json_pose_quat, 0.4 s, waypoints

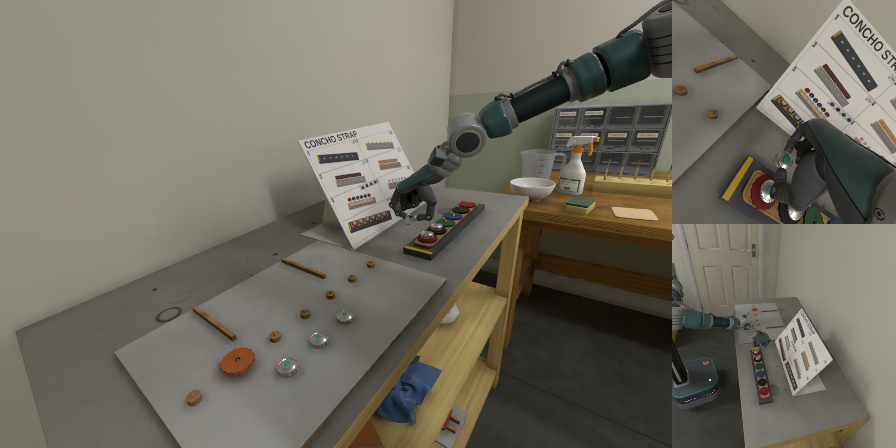R 469 -484 69, 0 1 -100, 99 -15 0, 14, tips 17 27 106, 17 66 107, 6 45 62, -10 42 56, -22 42 51. Base. Camera 283 194 352, 47 -80 -37, -88 -47 -9
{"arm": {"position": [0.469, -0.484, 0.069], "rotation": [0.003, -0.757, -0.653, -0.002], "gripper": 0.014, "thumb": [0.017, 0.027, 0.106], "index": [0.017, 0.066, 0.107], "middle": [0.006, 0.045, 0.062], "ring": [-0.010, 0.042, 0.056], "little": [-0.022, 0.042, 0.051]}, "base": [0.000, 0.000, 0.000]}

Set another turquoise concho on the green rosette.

{"arm": {"position": [0.423, -0.575, 0.063], "rotation": [0.000, -0.779, -0.627, -0.001], "gripper": 0.000, "thumb": [0.018, 0.032, 0.104], "index": [0.019, 0.059, 0.105]}, "base": [0.000, 0.000, -0.001]}
